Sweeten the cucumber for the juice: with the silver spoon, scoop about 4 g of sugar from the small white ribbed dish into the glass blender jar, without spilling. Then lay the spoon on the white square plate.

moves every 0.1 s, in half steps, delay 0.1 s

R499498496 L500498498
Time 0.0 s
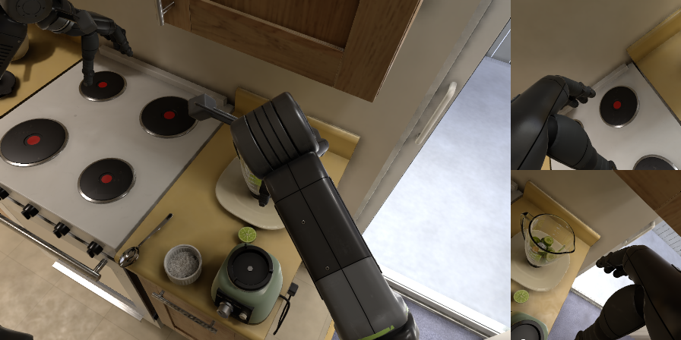C553 R518619338500600500547500588096t515488623i521606624m504606625r487607622l472604602e541602252 L431626409500600500453500412096t515512623i521394624m504394625r487393622l472396602e370631360

hold
Ri501500500r500489501l500498501
Ri502500500m501500500r500458494l502476507
Ri502500500m502500500r502437467l506446496
Rm502500500r503450448l507439468
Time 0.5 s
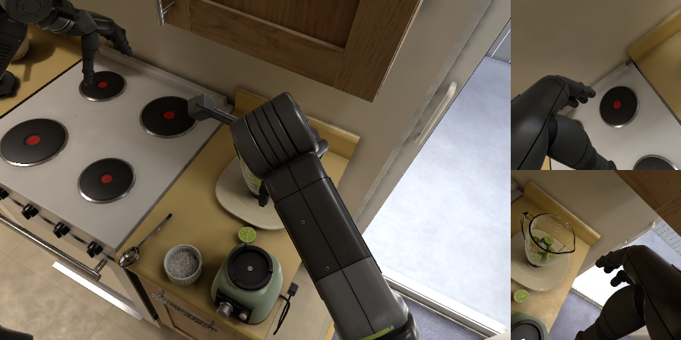C553 R518619338500600500547500588096t515488623i523605624m504606625r487577620l473589608e541602252 L431626409500600500453500412096t515512623i521394624m504394625r487393622l472396602e370631360

Rr502477457l505462455
R500498498l501489465
Rl500500486
Ri501498501r500501495l500501494
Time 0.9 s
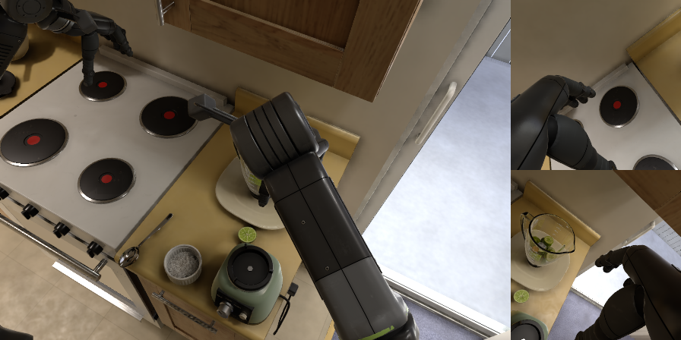C553 R518619338500600500547500588096t515488623i523606624m506606625r490539571l478538564e541602252 L431626409500600500453500412096t515512623i521394624m504394625r487393622l472396602e370631360

R493506497500496500500t500506501i500491501m500494500
R484518499500492500500t500511501i500486501m500488500
R465538499500482500500t500511501i500488500m500488500
R447558500500472500500t500512500i500490500m500488500
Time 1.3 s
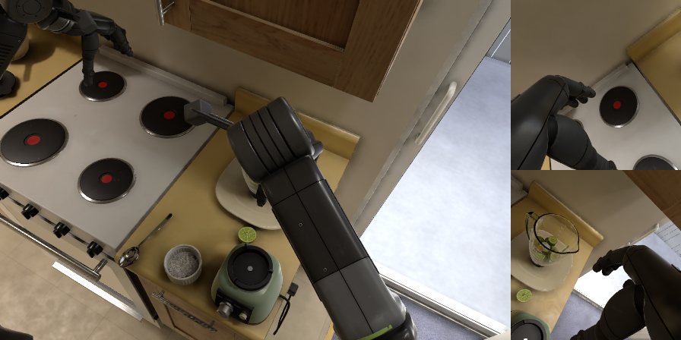C553 R516622339500600500543500590084t515496624i523593626m506598625r490540566l478539560e542602252 L431626409500600500453500412096t515512623i521394624m504394625r487393622l472396602e370631360

R435574500500464500500t500513500i500496500m500488500
R429580501500462500500t500505500i500496500m500495500
R425582502500460502500t500505500i500496500m500495500
R425584502500460502500t499500500i500501500m501500500e510528522
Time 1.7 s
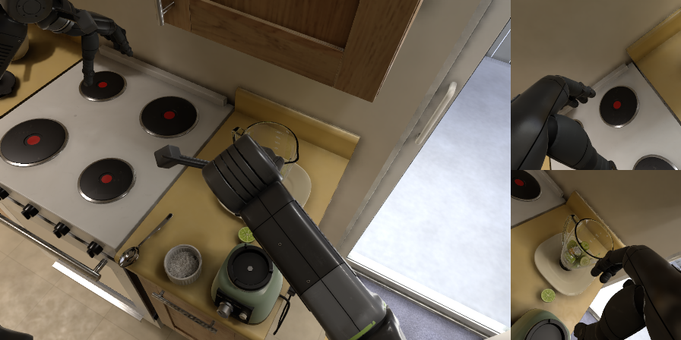C553 R502637339501600500520500598064t515507624i523587626m506586625r490540566l478539560e545608255 L431626409500600500453500412096t515512623i521394624m504394625r487393622l472396602e370631360

R425586502500460502500t500508500i500498500m500496500r500500499l501500499
R425582502500460500500t500502500i500498500m500498500
R425582502500460500500t501507500i500496500m500496500 L499498496
R425584502500460500500t500498500i500499500m500500499
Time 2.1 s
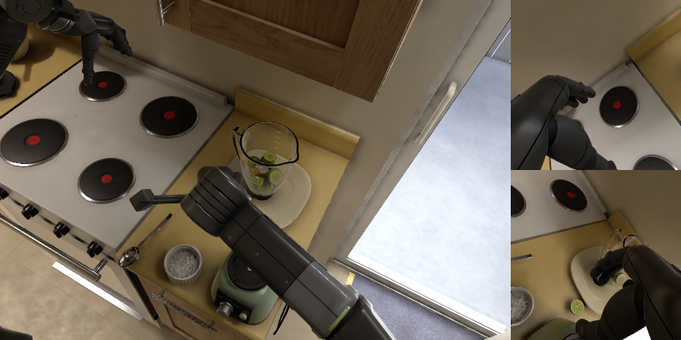C553 R487654340501600499491501600057t515512624i523584626m506583625r490540566l479539559e547614260 L431626409500600500453500412096t515512623i521394624m504394625r487393622l472396602e370631360

R427586502500462502500t500498500m500501500
R425584502500462502500m500501500e489534549
R425584502502460502500
R425584502502460500500
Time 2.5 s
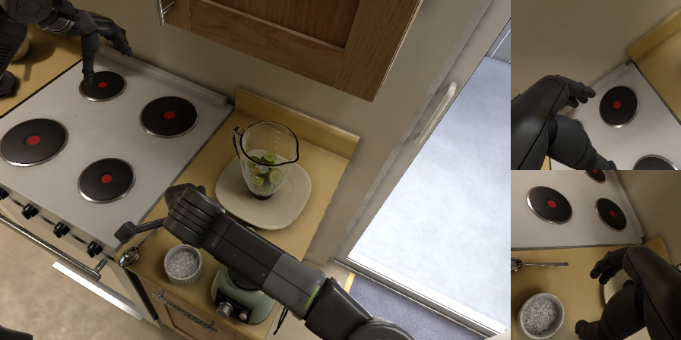C553 R472672341500600499464501593057t515511624i523583626m506583625r490540566l479539559e545621270 L431626409500600500453500412096t515512623i521394624m504394625r487393622l472396602e369631360

R425584502500460500500
R425584502500460500500
R427584502500460502500
R427584502500460502500
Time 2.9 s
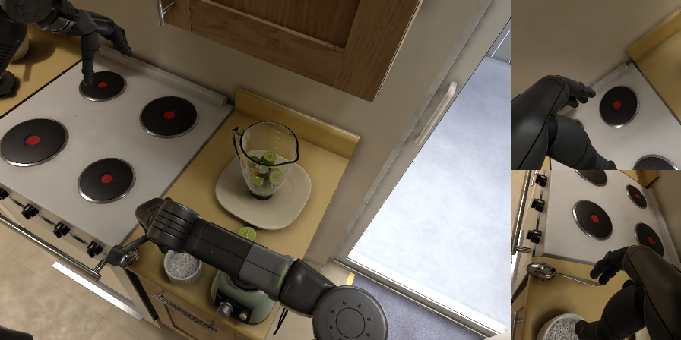C553 R456689341501600500439501580058t515510624i523583626m506583625r490540566l479539559e540631282 L431626409500600500453500412096t515512623i521394624m504394625r487393622l472396602e369631360

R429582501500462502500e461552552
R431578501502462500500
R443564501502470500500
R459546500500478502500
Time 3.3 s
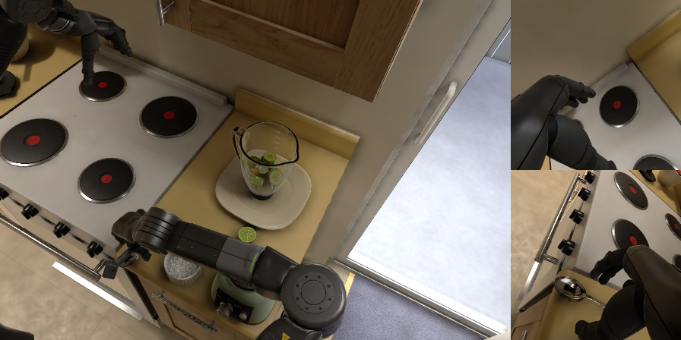C553 R442706342501600500420501560058t515510624i523583626m506583625r490540566l479539559e532641293 L431626409500600500453500412096t515512623i521394624m504394625r487393622l472396602e370631360

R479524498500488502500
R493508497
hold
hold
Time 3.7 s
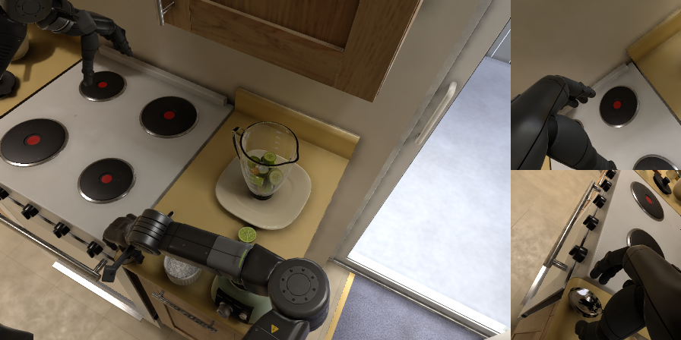C553 R437711342500600500416500554058t515510624i523583626m506583625r490540566l479539559e528647297 L431626409500600500453500412096t515512623i521394624m504394625r487393622l472396602e370631360

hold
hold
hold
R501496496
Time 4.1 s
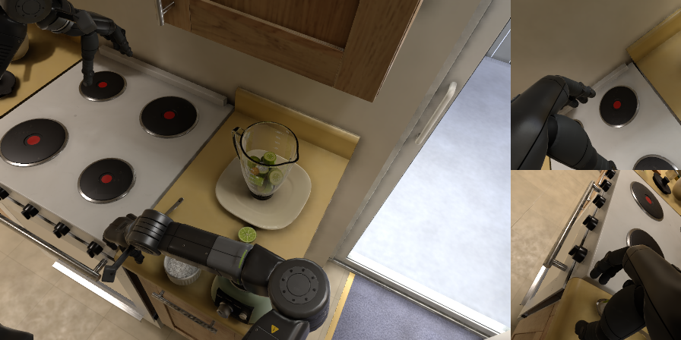C553 R437711342500600500416500554058t515510624i523583626m506583625r490540566l479539559e528647297 L431626409500600500453500412096t515512623i521394624m504394625r487393622l472396602e370631360

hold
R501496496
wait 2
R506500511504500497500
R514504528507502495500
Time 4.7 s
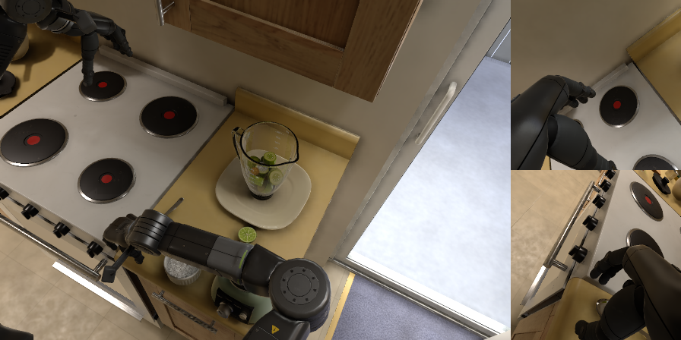C553 R438711342500600500416500554058t515510624i523583626m506583625r490540566l479539559e528647297 L431626409500600500453500412096t515512623i521394624m504394625r487393622l472396602e370631360

R521510547511504494500
R524512559513506491500
R522510553511506492500
R518506539509504494500
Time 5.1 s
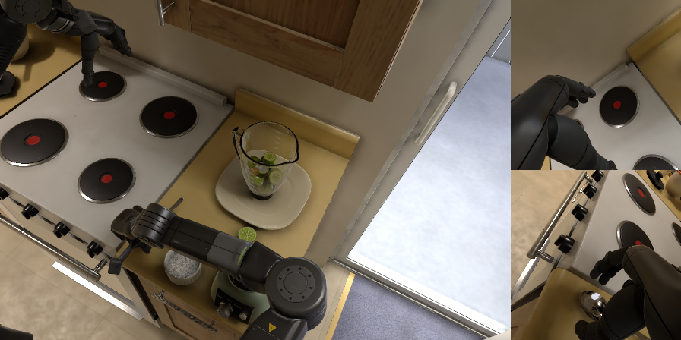C553 R441713351504600506417500556058t515510624i523583626m506583625r490540566l479539559e526647298 L431626409500600500453500412096t515512623i521394624m504394625r487393622l472396602e370631360

R510504519
R505500505
hold
hold
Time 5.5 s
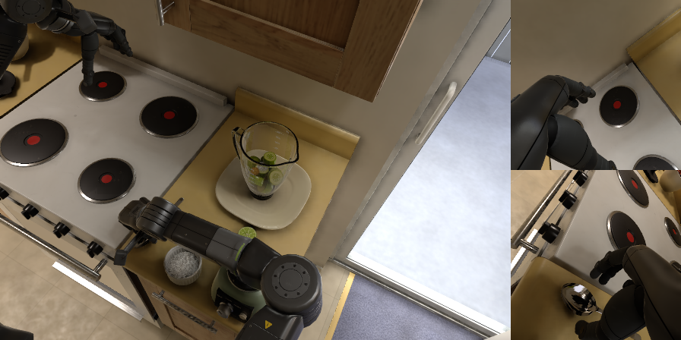C553 R443714357507599510418500558058t515510624i523583626m506583625r490540566l479539559e525648299 L431626409500600500453500412096t515512623i521394624m504394625r487393622l472396602e370631360

hold
R499504496t500501500
R501512494500498500500t500507500i500497500m500497500
R500518492500496500500t500502500i500498500m500498500
R503520493500496500500t500505500i500498500m500498500
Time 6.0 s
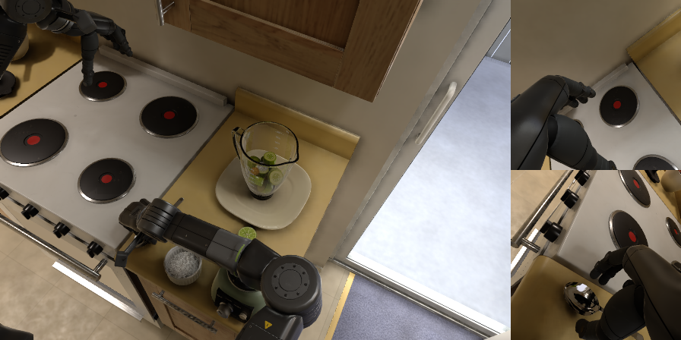C553 R443716357507599510418500557053t515514624i523582626m506582625r490540566l479539559e525649299 L431626409500600500453500412096t515512623i521394624m504394625r487393622l472396602e370631360

R501518496t500499500i500499500m500499500
R502512498
R500508498
R501508496
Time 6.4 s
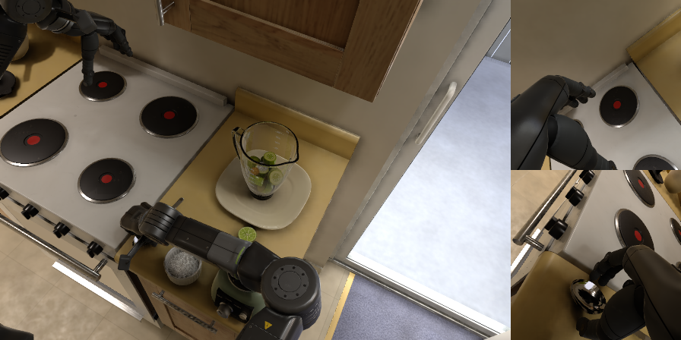C553 R443719356506599510417500556051t515514624i523580625m506581625r490540566l479539559e525651299 L431626409500600500453500412096t515512623i521394624m504394625r487393622l472396602e370631360

hold
R503508495500500498500i501500500
Ri501500500
hold
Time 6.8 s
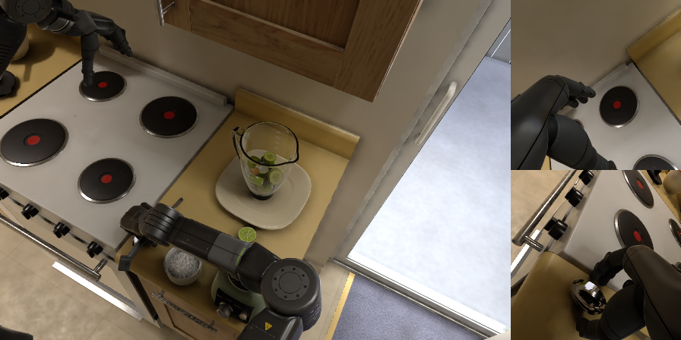C553 R443719356506599511417499556051t515514624i523580625m506580625r490540566l479539559e526651299 L431626409500600500453500412096t515512623i521394624m504394625r487393622l472396602e370631360

hold
R503502495t500505500i501495500m500495500
R503496493
R503496493i500495500m500495500
Rt500504500i500495500m500495500
Rt500504500i500495500m500495500
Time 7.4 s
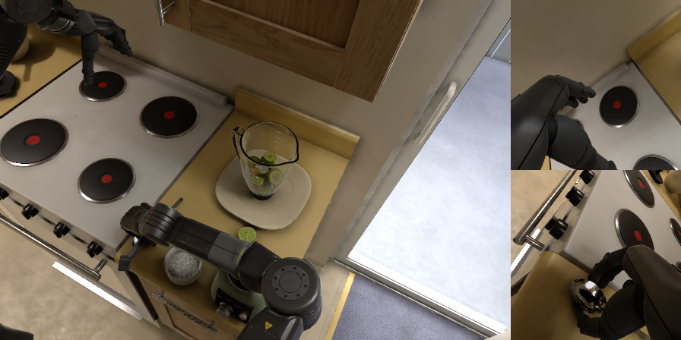C553 R444719356507599510417500556043t515518624i524576625m506576625r490540566l479539559e526651299 L431626409500600500453500412096t515512623i521394624m504394625r487393622l472396602e370631360

Rt500504500m500495500
Rt500504500i500495500m500495500
Rt500499500i500496500m500495500
Rt500499500i500495500m500501500
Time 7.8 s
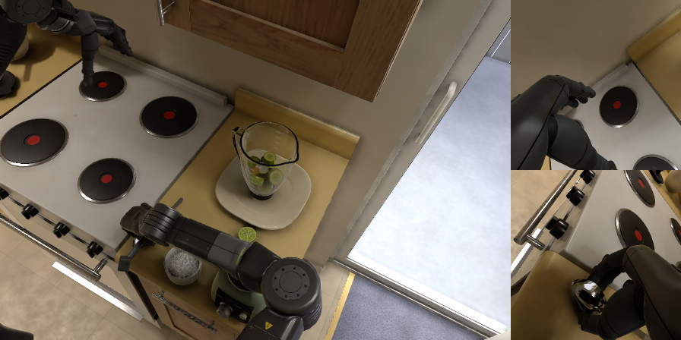C553 R444719356507599510417500556034t515521625i524571625m506570625r490540566l479539559e526651299 L431626409500600500453500412096t515512623i521394624m504394625r487393622l472396602e370631360

Rt500503500i499500500m500499500
R502494498t500510499i499499500m500497499
R502488498t501515497i499497499m500494498r500500497l500500498
R502480498t501514497i499494499m500494498
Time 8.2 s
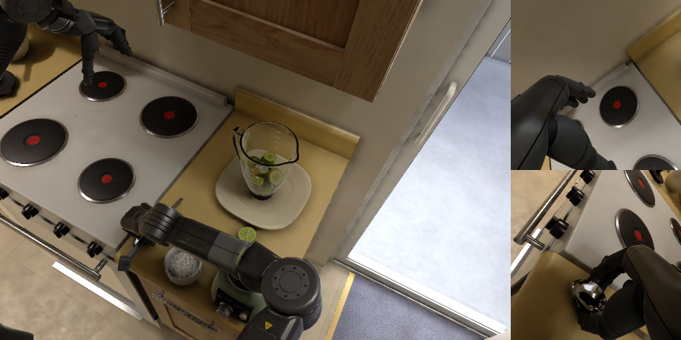C553 R444719356507599510417500556031t515522625i524569625m506569626r490540566l479539559e526651299 L431626409500600500453500412096t515512623i521394624m504394625r487393622l472396602e370631360

R499474496r500500497l501500497
R499464496t500506499i500495499m500494499r500500497
R500458498t500505499i500496499l501501498
R502462498t499501500i500498500m500497500r500500497l500500498
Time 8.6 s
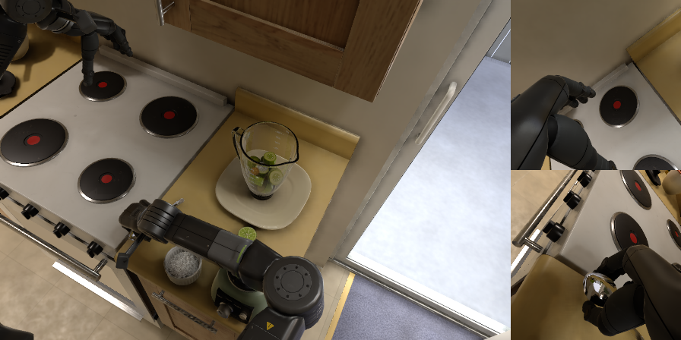C553 R444714356507599510417500556012t516535622i523563624m506563624r490540562l479539556e526648298 L431626409500600500453500412096t515512623i521394624m504394625r487393622l472396602e370631360

R502472498t499497501i500500501m500500501l500500498
R501484496t499497501m500500501r500501498l500501498
Rt500499501i500499500m500499500
Rt500502500i500498500m500497500l500501499
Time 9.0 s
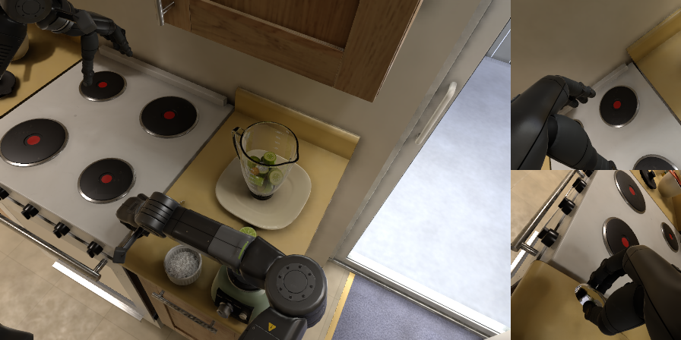C553 R444708356507599510417500556011t516534623i523561625m506561625r490540559l479540554e526645298 L431626409500600500453500412096t515512623i521394624m504394625r487393622l472396602e370631360

Rt499498502i501500501m500499501r500499507l500499506
R500498498t499501501i501497501m500497501
Rt500502501i501496500m500496500r500500506
Rt500505500i500494500m500495500
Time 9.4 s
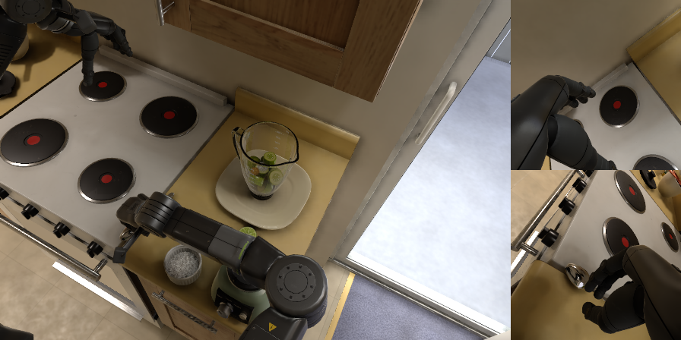C553 R444708356507599510417500556010t515534624i524560626m506559625r490540564l479539558e526645298 L431626409500600500453500412096t515512623i521394624m504394625r487393622l472396602e370631360

Rt500505500i500494500m500495500
Rt500505500i500495500m500495500
Rt500504500i500496500
Rt500501499i499498499m500499499
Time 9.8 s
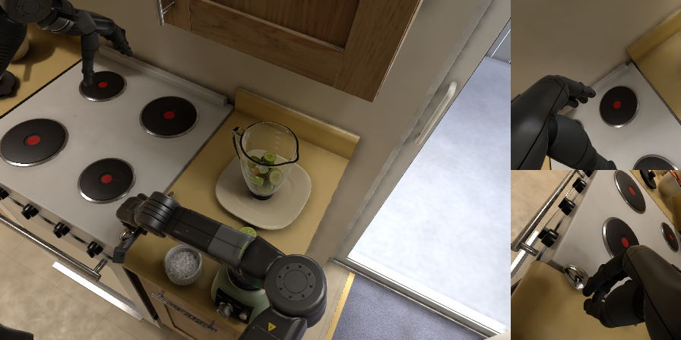C553 R444708356507599510417500556000t515540624i524553626m506552625r490540566l479539559e526645298 L431626409500600500453500412096t515512623i521394624m504394625r487393622l472396602e370631360

Rt500507497i499495498m500496498r500500499l500500499
Rt501512496i498494497m499494497r500500497l500500497 Li501500500r500508501l500501501
Rt501513496i498493498m499493498l501500497 Li502500500m501500500r500538496l502520507
Ri498494498r500500497 Lm502500500r502563471l505552498
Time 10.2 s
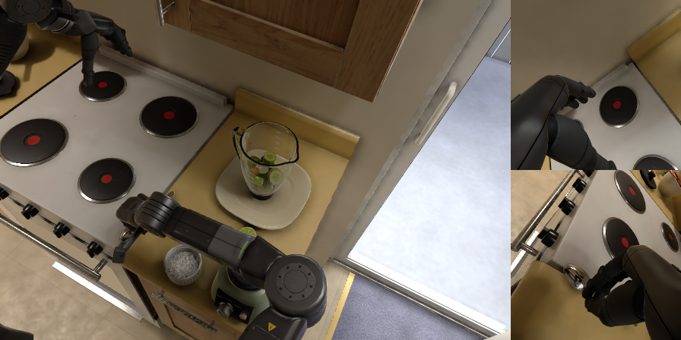C553 R444708356507599510417500556000t515542624i523550625m506550625r490540564l478540557e526645298 L431626409500600500453500412096t515512623i522395624m504394625r487399622l472397603e370631360

Rm500495497r500500497l501501498 Li502500500r502553450l507562471
Rm500495497r500500497l500501498 Lr502526452l505541452
Rr500500497l500500498 Lr501504473l502513464
Ri499495498r500500497l500500498 Ll500500483
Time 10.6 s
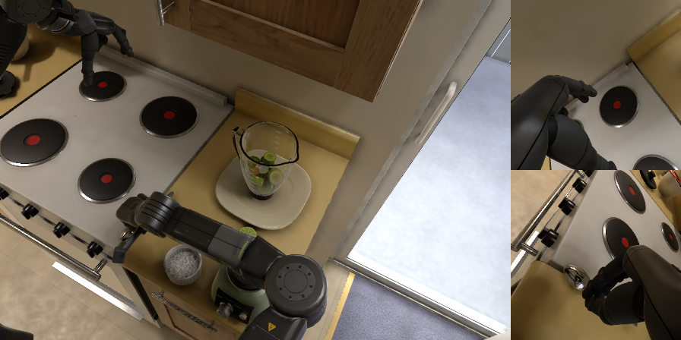C553 R444708356507599510417500556000t515543624i523550625m506549625r490540561l479540555e526645298 L431626409500600500453500412096t515512623i524395624m506394625r489460571l479463570e370631360

Rm499496498l500501498
R507492495500502500500t501503499i500499500m499499500r500501497l500501498 L501502496500502498500t500495501i500508501m500506500r500500499l501499497
R517482491500506500500t501501499m499500500r499501499 L503510493501508496500t500489501i500514501m500511500
R531464484500514500500r499502500l500500501 L504522489501516494500t500488501i500514500m500512500
